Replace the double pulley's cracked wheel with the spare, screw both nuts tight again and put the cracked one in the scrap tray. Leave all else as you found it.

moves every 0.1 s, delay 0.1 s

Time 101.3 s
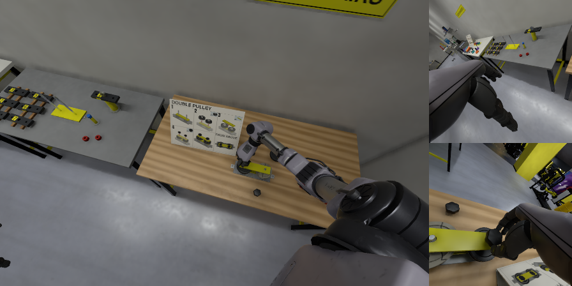C563 R545727335500600500431501428034t515522625i523572626m505569626r489540566l473538559e585643288 L351643243500600500568500427096t515512623i526395624m505394625r484394622l460398603e424632181

R500500500500487500500t501514496i499489497m500494497r500500498l500500499
R499498500500480500500t503530489i498481494m500487494r500500497l500500497
R500496500499477500500t505541483i498476492m500482492r500500497
R500497500499484500500m500485493r500500497l500500498
R499499500500494500500t506539483i498473491m500483493r500500497l500500498
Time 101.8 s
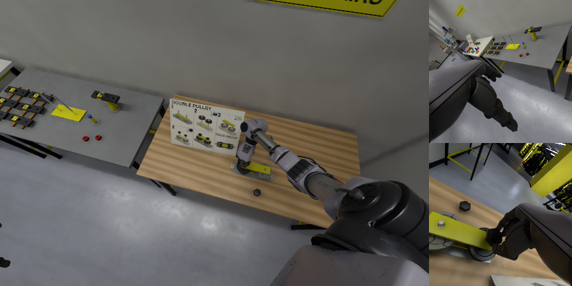C563 R545726335500600500455500411027t514526623i523571626m505564623r489540563l473538557e578644291 L351643243500600500568500427096t515512623i526395624m505394625r484394622l460398603e424632181

R500500500t506536485i498474491m500485494r500500497l500500498
Rt505530489i498479494m500489496r500500497l500500498
R500498500t504522494i499483496m500493498r500501497l500501498
R500492498500502500500t503514497i499487497m500497499r500501497l500501498
R499486494500506500500t502510498i499489498m500499500r500501497l500501498
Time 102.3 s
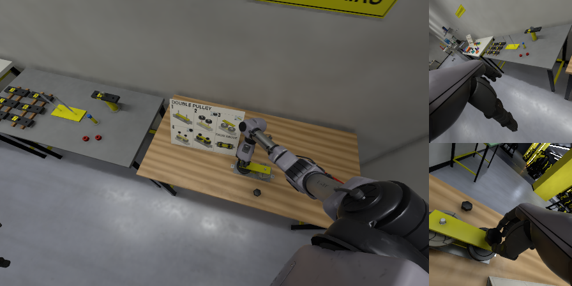C563 R545725335500600500457500410027t515525624i523571626m505563624r488541558l473538554e576644291 L351643243500600500568500427096t515512623i526395624m505394625r484394622l460398603e424632181

R496489483500515500500t501508498i499490498m500501500r500501498l500501498
R492496471500525500500t501510498i499489498r500501499
R489500457500536500500t502515497i499486497m500497499r500501500l500501499
R486503449500545500500t503523493i499482495m500493497
R486509449500551501500t503527492i498481495m500492497
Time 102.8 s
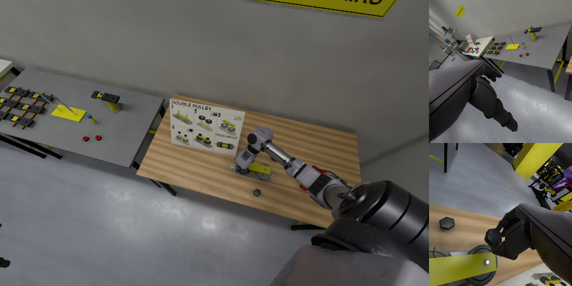C563 R541722321501600501423501436028t515524624i523571626m505563624r488543556l472540551e593644278 L351643243500600500568500427096t515512623i526395624m505394625r484394622l460398603e424632181

R487517455500553502500i498480495
R492530470500552502500t503525493m500493498
R495541484501548501500t503523493i499483495m500494498
R498546494501542500500t503520495i499484496m500495499
R499545497501533500500t502516496i499487496m500498499
